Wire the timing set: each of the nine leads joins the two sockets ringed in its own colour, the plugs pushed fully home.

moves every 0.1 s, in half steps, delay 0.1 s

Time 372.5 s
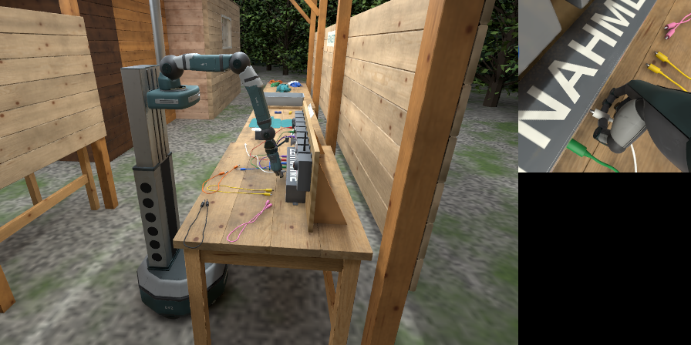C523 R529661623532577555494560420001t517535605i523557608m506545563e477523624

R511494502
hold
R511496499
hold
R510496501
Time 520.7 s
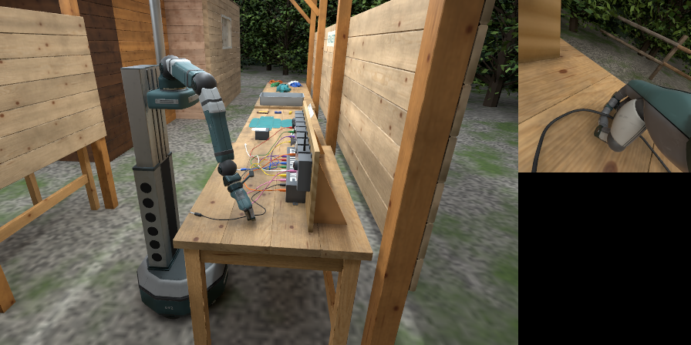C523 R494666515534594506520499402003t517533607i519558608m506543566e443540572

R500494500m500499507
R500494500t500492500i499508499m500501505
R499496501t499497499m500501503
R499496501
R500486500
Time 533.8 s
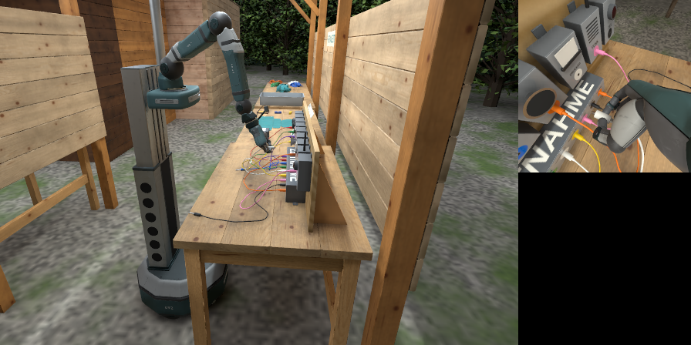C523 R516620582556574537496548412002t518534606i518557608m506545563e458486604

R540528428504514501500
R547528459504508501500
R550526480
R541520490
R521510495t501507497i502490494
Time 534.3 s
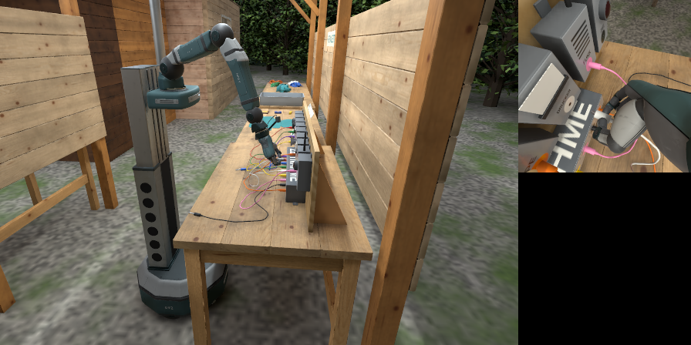C523 R527626572558573536489551414002t518534606i518557608m506545563e462497600

Rt501504499i502493496
Rt500502500i501495497
Rt501502499
hold
R503500500t501503498
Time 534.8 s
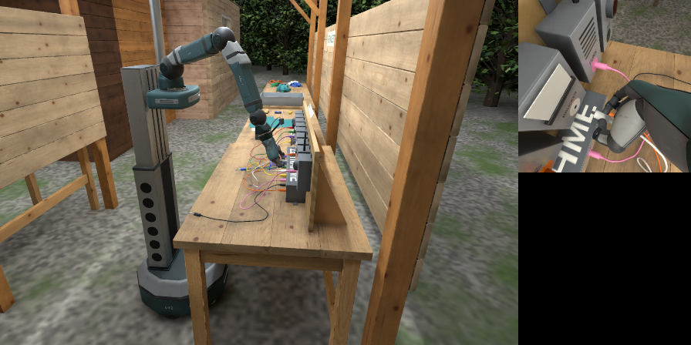C523 R528627572558573536489550414003t518533607i519557608m506545563e462498600

R514502499499494501500
R527504497497490503500
R531504495496488502500
R531504495496490502500
R524504497
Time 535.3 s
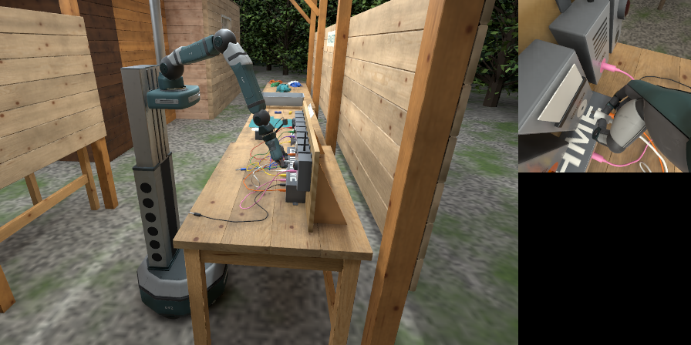C523 R533627571554575538494548413003t518533607i518557608m506545563e463501600

R517500499
R507496501
R503492503500500500500
R503490500t500504498
R501492496t500503499
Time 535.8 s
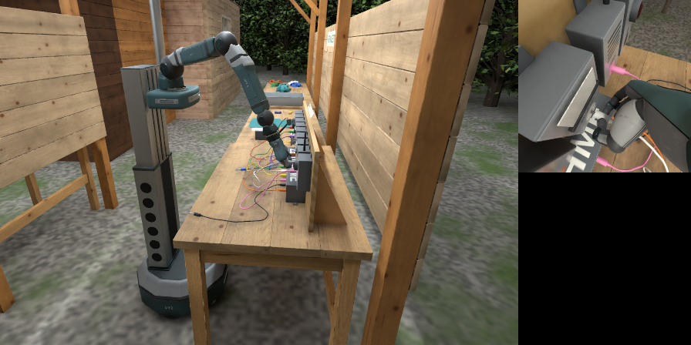C523 R536627571554575538495548412003t518533607i518557608m506545563e464501601

R502498494
R501504496
R503506500
R504504501
R507500501
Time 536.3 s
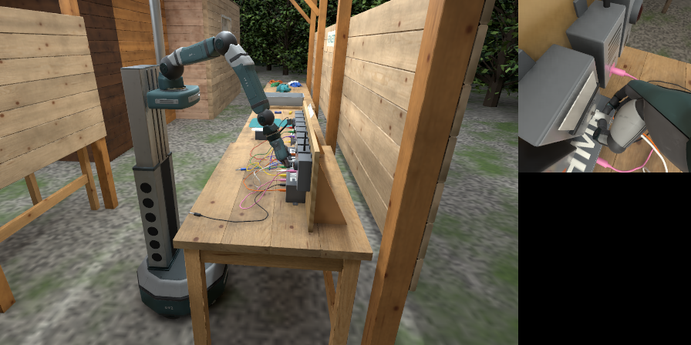C523 R536627570554575538495548412003t517533607i519557607m506545563e464502601

R507498501t501505498i501494497
R506498500t502506497i502493496
Rt502507496i502492495
Rt502508496i502491495
Rt502509496i501490494
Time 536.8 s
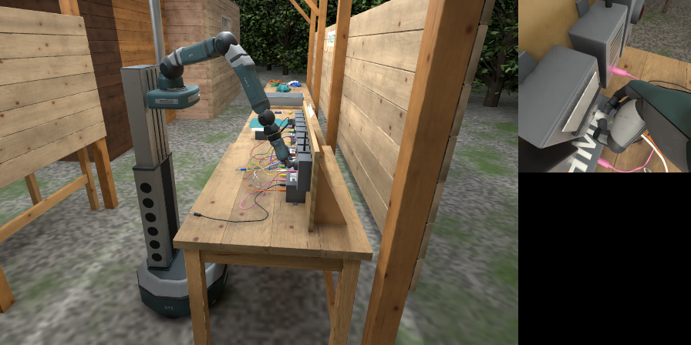C523 R537627570554575538495548413002t518534606i519557607m506545563e464502601

Ri501489494
R503498503501502501500t503516491i503483488m500500501
R502498504504504504500t504522487i505479484
R502498504504504504500t504522486i505478483
R503498503t504523486i506477483
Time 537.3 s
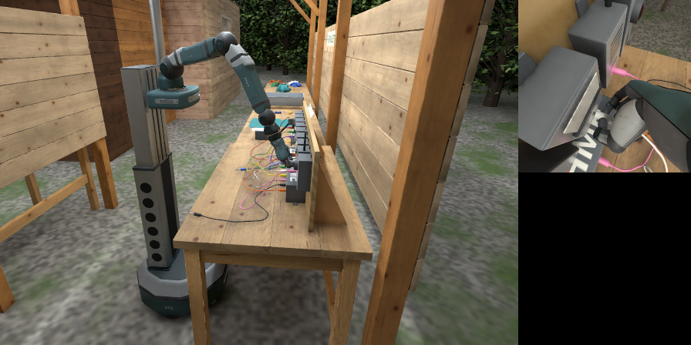C523 R537627571553575539493550414002t518535606i519557607m506545563e464502601

R506498502m500500499
R510498501500500500500
R514496499
R518496500
R520494499
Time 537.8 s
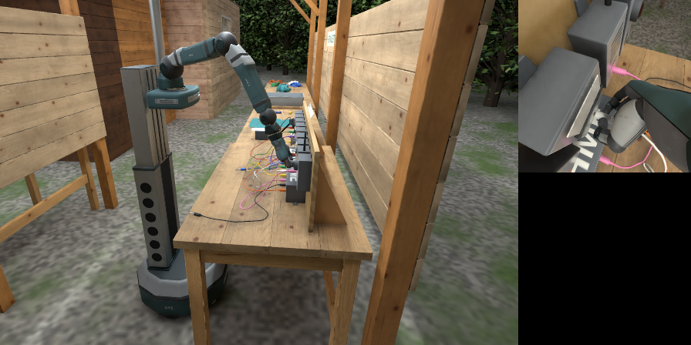C523 R538626571553575539492551414001t517535606i518558608m506545563e464503601

R518492500i506476481
R517494502
R517498502t504523484i506476482
R516498500499500499500
R514496496
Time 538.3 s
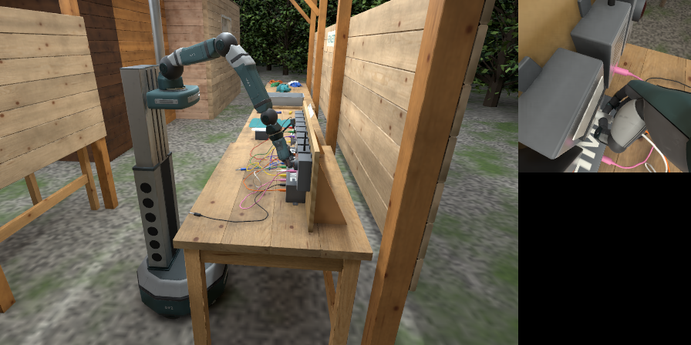C523 R539627571553575539491551414001t517536606i518558608m506545563e465503601

hold
hold
R514494499
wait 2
R511496499t504521486i505477483
R506496500t504518489i505480486
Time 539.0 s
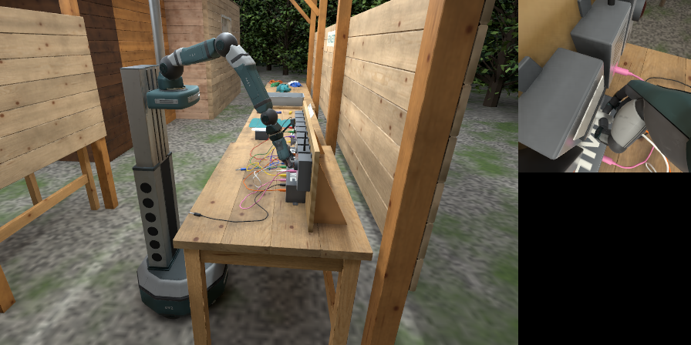C523 R539627571554575539491551414001t516536606i518558608m506545563e465503601

R503498500t503515490i504482488
R500498500t502511493i503486492
R499498501t501504498i501495498
R500498500500500500500t500499500i500501500
Rt500497501i500503500
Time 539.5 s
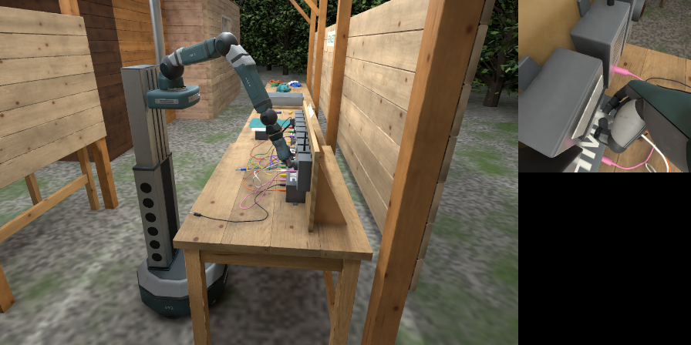C523 R538626571554575539491551414003t517534606i518560609m506545563e464503601

Rt500495501i500505500
Rt500493502i499506499m500499505
Rt500497500i499504499m500499506
Rt501500499m500500507
Rt501501499i500499500m500500506
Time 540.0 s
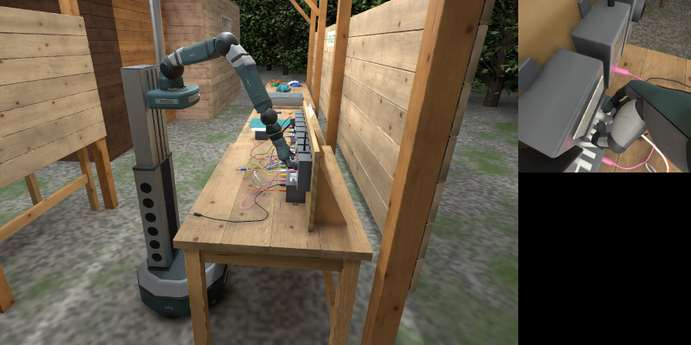C523 R539626571554575539492551414011t517529607i517565608m506544569e464503601

Ri500499500m500500505
hold
Rm500500502
hold
R497500500
R483492498500502500500
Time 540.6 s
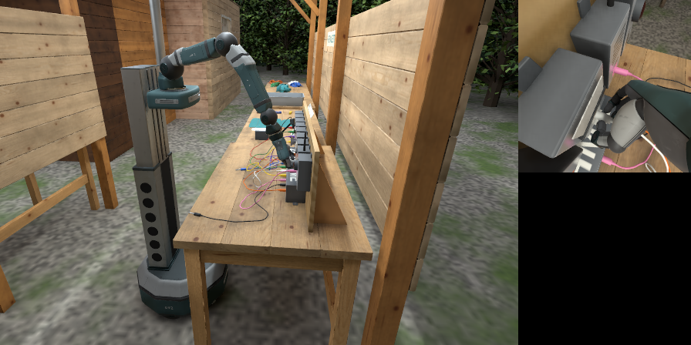C523 R538627571554575539491551414010t517529606i517565608m506543574e464503601

R467484495500504500500t500498500i500501500
R453478496500504500500
R448478499500504500500t500499500
R451478502500504500500
R456482504500504500500
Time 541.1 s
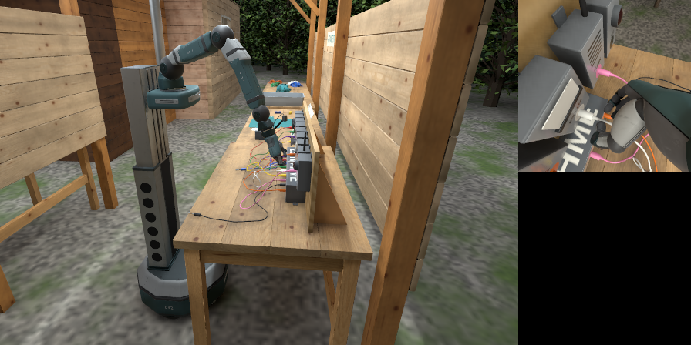C523 R527622570555575537489550414012t517528606i517566608m506544574e460494600

R473490503
R490496502
hold
R500500500
R497498500
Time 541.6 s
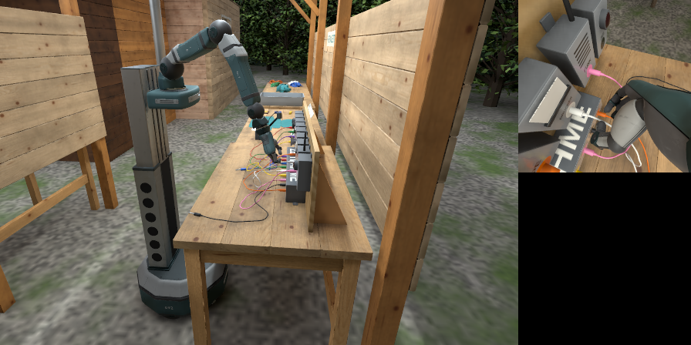C523 R524620570555575536488550415011t517528606i517566608m506544574e458491600

R483484504500502500500
R466468508
R447450514500504500500
R439446518
R455484521
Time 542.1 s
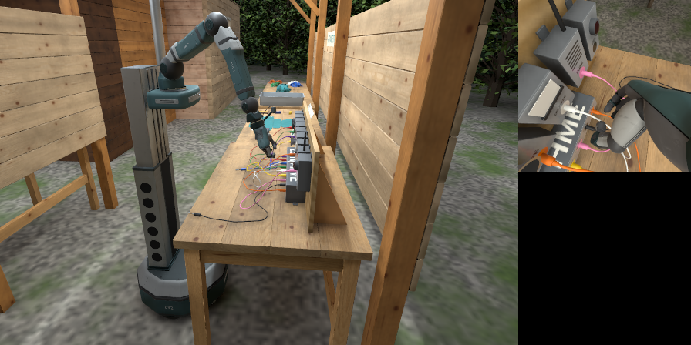C523 R513610573557575535486550415011t517528606i517566608m506544574e452481602

R479530521
R501554517501498501500
R510548509
R509528505500498500500
hold
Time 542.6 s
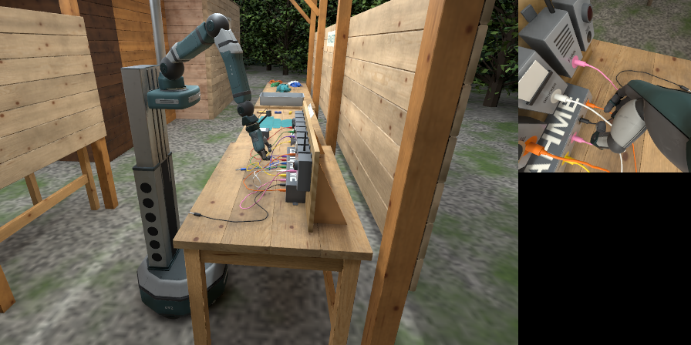C523 R513620576556575536487551415011t517528606i517566608m506544574e456486601

R500502500
hold
hold
B500500495
B500500487
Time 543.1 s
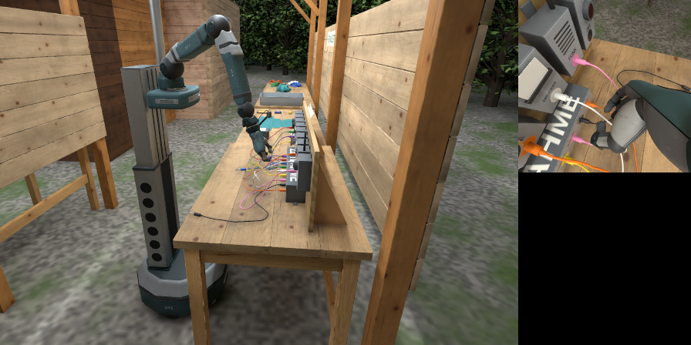C523 R513620576556575536487551415011t517528606i517566608m506544574e456486601

B500500475
R500500497 B500500465
B500500456
R499500499 B500500448
B500500440
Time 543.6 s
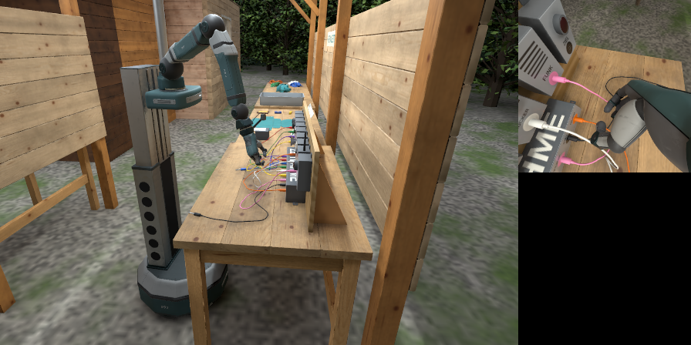C523 R501620556561575527474551418011t517528606i517566608m506544574e450486591

R499500499 B500500433
B500500427
B500500421
B500500418
R499498499 B500500416
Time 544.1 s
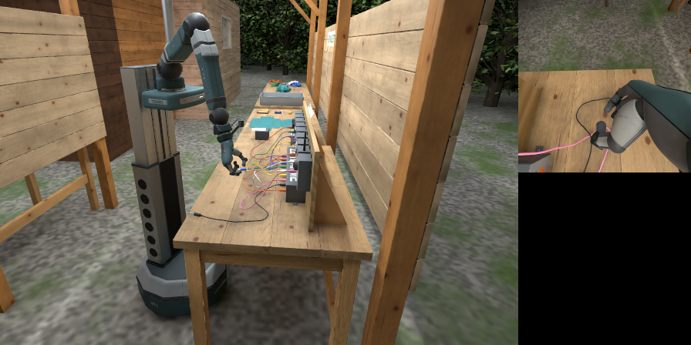C523 R473620526566575509453551428011t517528606i517566608m506544574e434486574

B500500414
B500500415
B500500416
B500500418
B500500421
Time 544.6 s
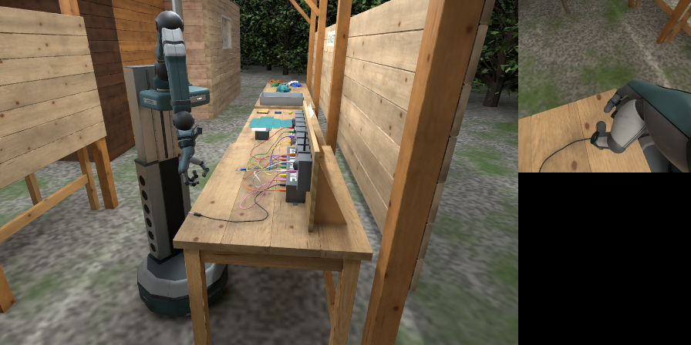C523 R435620503565575489433551445011t517528606i517566608m506544574e411486560

B500500427
R500500500 B500500433
B500500440
R501500501 B500500448
B500500457
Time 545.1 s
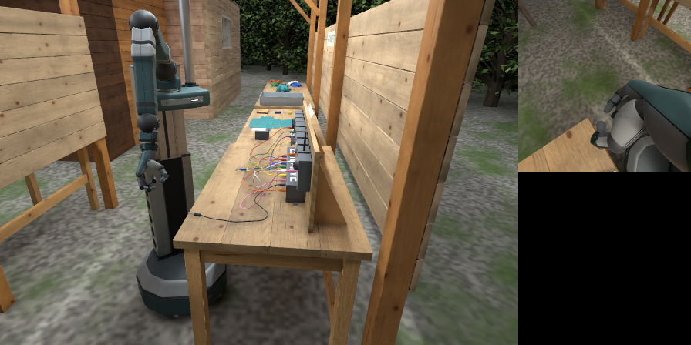C523 R406620494562575476424551460011t517528606i517566608m506544574e392486555

B500500466
R500500500 B500500475
B500500485
R503500500 B502500495
B512500500
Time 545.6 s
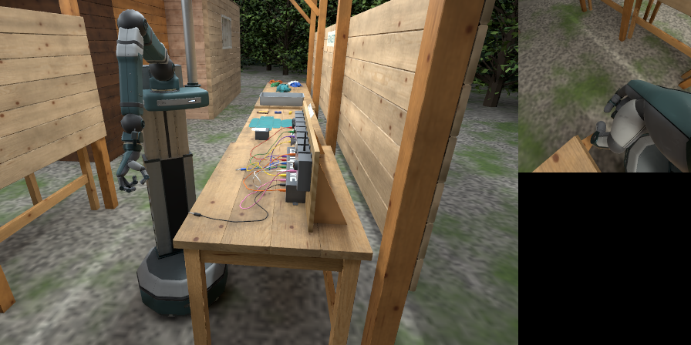C523 R394620492560575472421551466011t517528606i517566608m506544574e385486554

B526500501
B542500500
B553500500
B560500500
B561500500
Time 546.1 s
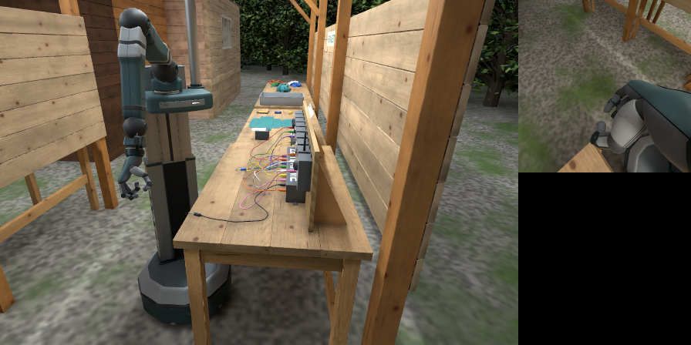C523 R406620470560575472421551466011t517528606i517566608m506544574e395486535

B558500500
B550500500
B538500500
B523500500
B508500502
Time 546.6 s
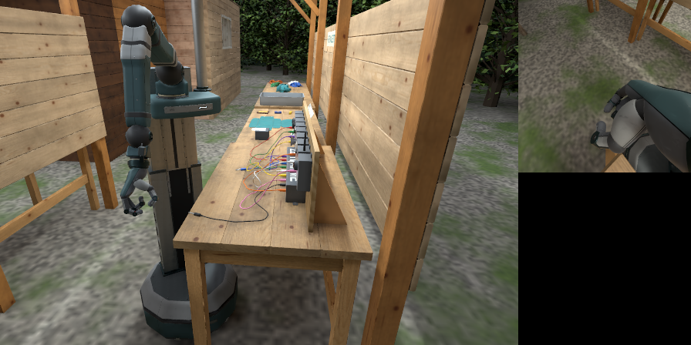C523 R415621452560575472421551466011t517528606i517566608m506544574e405486514

B500500511
B499500526
R501500501 B500500543
R504502498 B500500556
R503500500 B500500566
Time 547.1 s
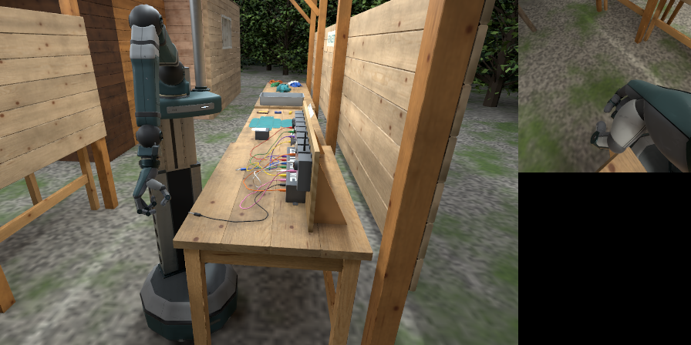C523 R434620456563575480426551456011t517528606i517566608m506544574e415486515

R500498503 B500500573
B500500576
B500500575
B500500570
B500500562
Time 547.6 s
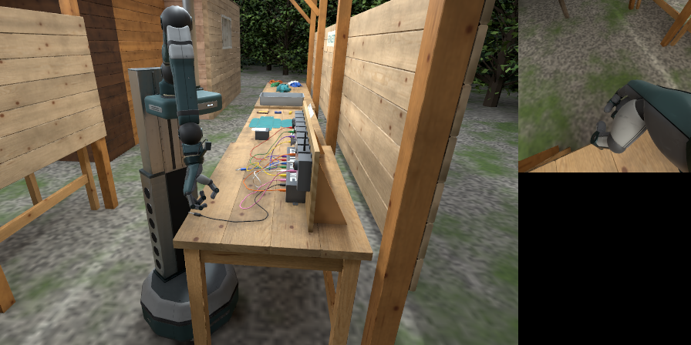C523 R470620470566575497440551438011t517528606i517566608m506544574e437486523

B500500552
B500500539
R499500499 B500500523
hold
R499500499
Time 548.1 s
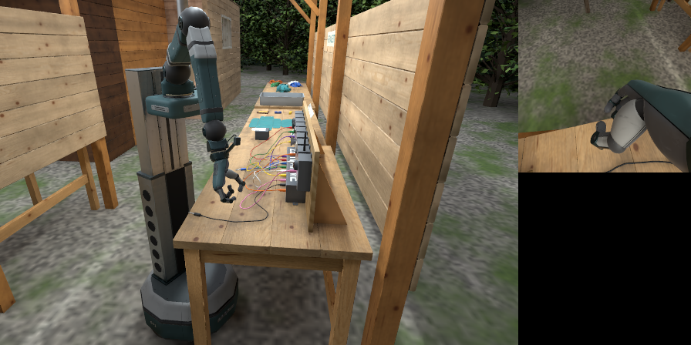C523 R483620478566575503446551433011t517528606i517566608m506544574e446486528

hold
R500500500
hold
hold
R493508507502480513500t500499500i500501500
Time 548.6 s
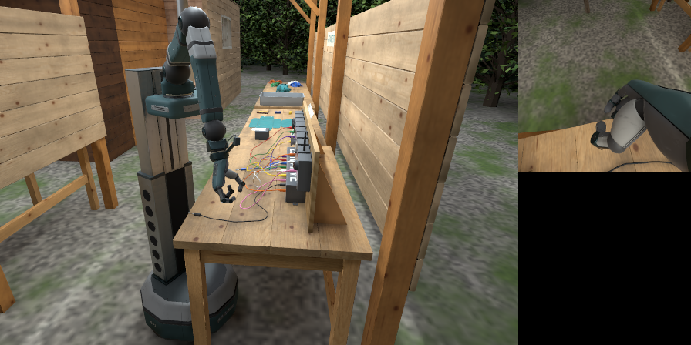C523 R482620478566575504446550432012t517528606i517566608m506544574e446486528

R487516515507456525500
R481522521509436535500
R480526525513424536500
R480528528515418535500
R480530528517414532500
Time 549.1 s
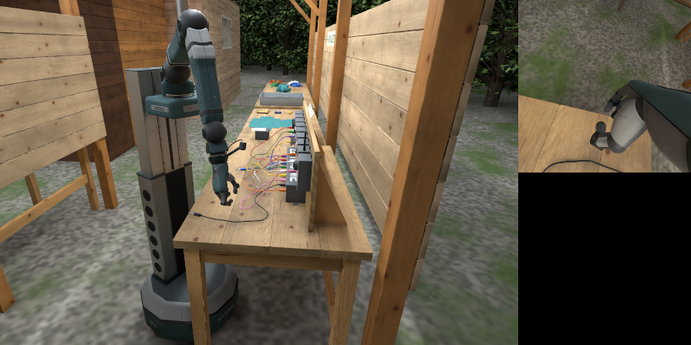C523 R476627485526587542481547414013t517527606i517567608m506544574e445489526

R479530530519412527500
R479532532523412523500
R481532534524412518500
R482532532525412514500
R481532534528412511500
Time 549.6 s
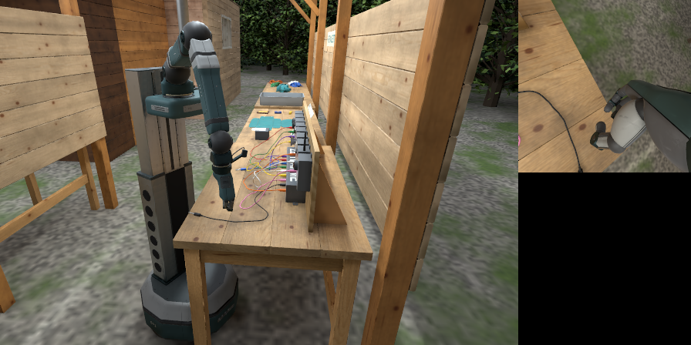C523 R469635494470576557535565432013t517527606i517567608m506544574e449499522

R479532535529412507500
R478532537531412504500
R478530537533414499500
R477530538535414496500
R474530538538416493500
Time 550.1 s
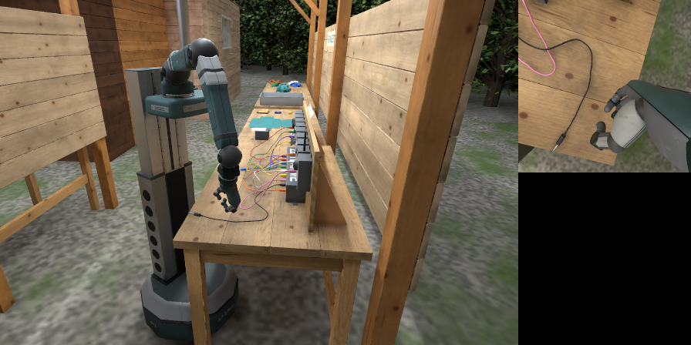C523 R462642502433563540564576487013t517527606i517567608m506544574e453512521

R473530540541418490500
R473530540542418486500
R471530539544420483500
R470528537547422480500
R470528537550426477500
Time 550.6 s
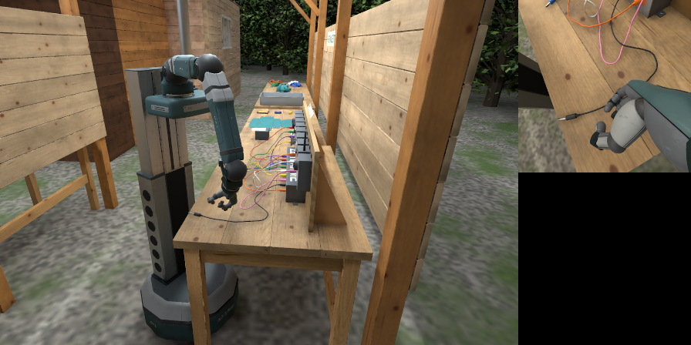C523 R454650512424564508552554566013t517527606i517567608m506544574e457524521

R468528539552428474500
R467528537555432471500
R468526536553438470500
R472522529548450473500
R479518521540462476500
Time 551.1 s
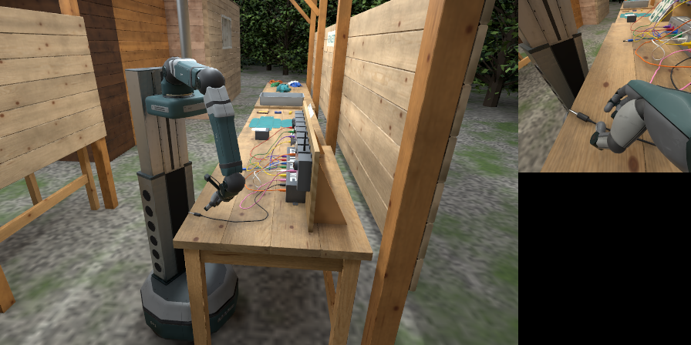C523 R446657520440580503514507599013t517527606i517567608m506544574e457534521

R489510512523480486500
hold
hold
R500500500500500500500
hold
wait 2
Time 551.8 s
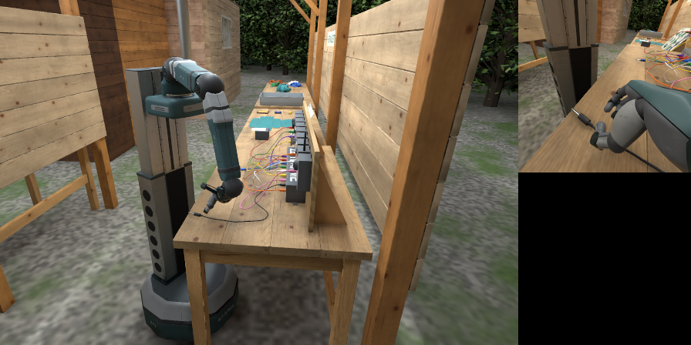C523 R446658521443582505508500600013t517527606i517567608m506544574e456537521

hold
hold
R501500501
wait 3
R479514503500506500500
R459530507500512500500
R451540510500514500500
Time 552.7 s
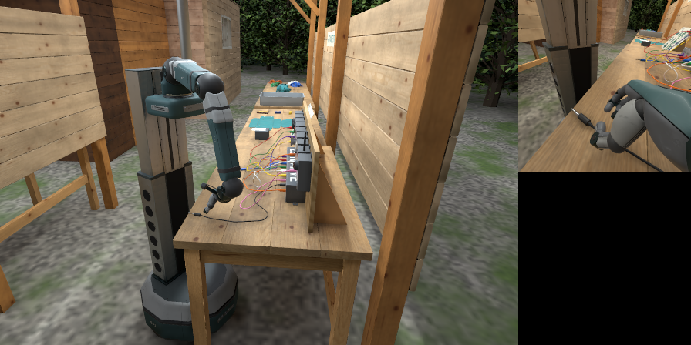C523 R443660522443582506511500599013t517527606i517567608m506544574e454539520

R458538508500512500500
R473536506500508500500
R489530503
R499518501
hold
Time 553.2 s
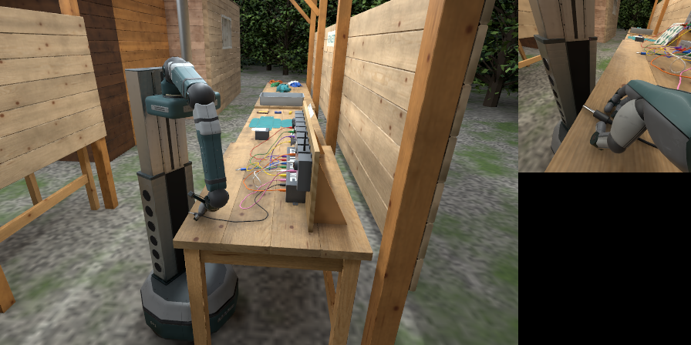C523 R436669524443582511518500598013t518527606i518566608m506544574e449546518

hold
Rt500505500i500495500
hold
hold
Ri500496500
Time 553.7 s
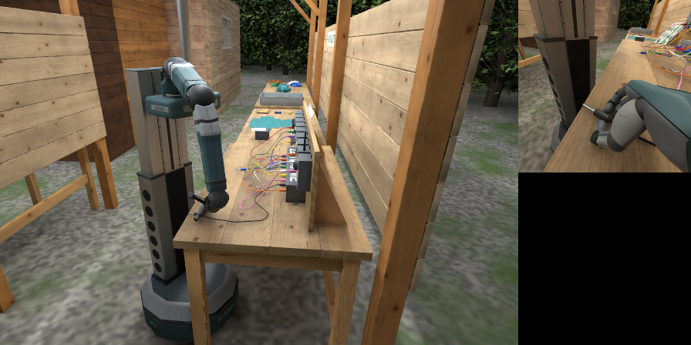C523 R436669524443582511518500598007t518531606i518562607m506544574e449546518

Rt499502500i500496500
Rt499502500i500496500
Rt499501500i500500501
Ri500499499
Rt500502498i501497498m500500497
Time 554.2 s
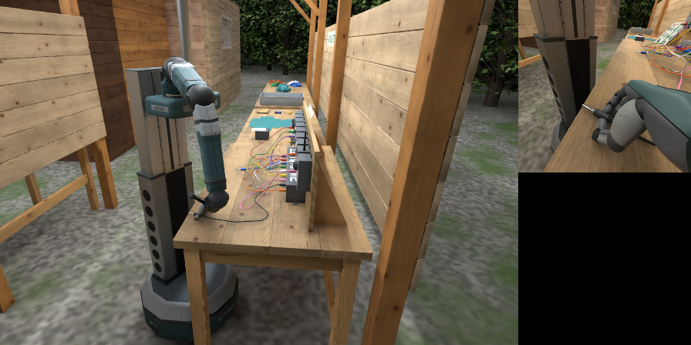C523 R436669524443582511518500598004t518533606i518560607m506544574e449546518

Rt500504498i501496498
Rm500500497
Rt500504499i501495499m500500497
Rm500500497
Rt500505498m500500497
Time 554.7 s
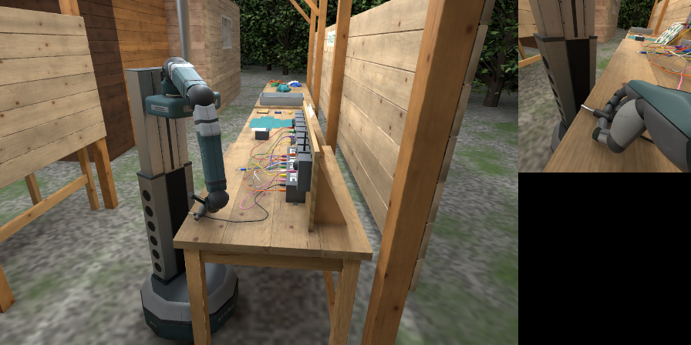C523 R436669524443582511518500598002t518534606i519558607m506544569e449546518

Ri500495498m500500497
R500486500t501508497i501492496m500500497
R500458500t501510496i502490495m500500497
R503430500497500500500t501509496i502491495m500500497
R508410499493504505500t501508497i501492496m500501498
